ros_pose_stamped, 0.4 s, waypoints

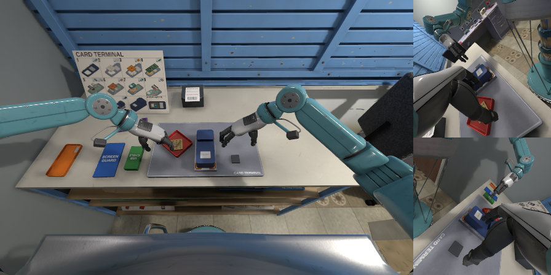R 420 -114 144, 1 1 -100, -1 100 1, 92, tips 15 -7 124, 21 100 125, 4 100 125. L 405 170 131, 0 -1 -100, -1 100 -1, 47, tips 15 -4 125, 15 -89 125, 7 -43 74. Base. Head 0 54. Camera 120 0 599, 58 0 -81, 0 -100 0
right_pose: {position: {x: 0.4197, y: -0.1141, z: 0.1441}, orientation: {x: -0.005, y: 1.000, z: 0.007, w: 0.004}}
right_gripper: {position: 0.0920}
right_thumb: {thumb_x: 0.0155, thumb_y: -0.0069, thumb_z: 0.1242}
right_index: {index_x: 0.0209, index_y: 0.1000, index_z: 0.1255}
right_middle: {middle_x: 0.0038, middle_y: 0.1002, middle_z: 0.1253}
left_pose: {position: {x: 0.4054, y: 0.1698, z: 0.1314}, orientation: {x: -0.007, y: 1.000, z: -0.007, w: 0.002}}
left_gripper: {position: 0.0469}
left_thumb: {thumb_x: 0.0152, thumb_y: -0.0044, thumb_z: 0.1246}
left_index: {index_x: 0.0153, index_y: -0.0894, index_z: 0.1252}
left_middle: {middle_x: 0.0065, middle_y: -0.0433, middle_z: 0.0739}
base: {forward: 0.0000, left: 0.0000, turn_left: 0.000}
head: {pan: 0.001, tilt: 0.949}

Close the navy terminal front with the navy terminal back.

right_pose: {position: {x: 0.4077, y: -0.1581, z: 0.1461}, orientation: {x: -0.006, y: 1.000, z: 0.006, w: 0.000}}
right_gripper: {position: 0.0916}
right_thumb: {thumb_x: 0.0155, thumb_y: -0.0069, thumb_z: 0.1243}
right_index: {index_x: 0.0208, index_y: 0.0995, index_z: 0.1254}
right_middle: {middle_x: 0.0039, middle_y: 0.1011, middle_z: 0.1252}
left_pose: {position: {x: 0.4056, y: 0.1709, z: 0.1320}, orientation: {x: -0.007, y: 1.000, z: -0.007, w: 0.002}}
left_thumb: {thumb_x: 0.0152, thumb_y: -0.0045, thumb_z: 0.1247}
left_index: {index_x: 0.0153, index_y: -0.0896, index_z: 0.1252}
left_middle: {middle_x: 0.0065, middle_y: -0.0433, middle_z: 0.0740}
base: {forward: -0.0005, left: -0.0001, turn_left: 0.000}
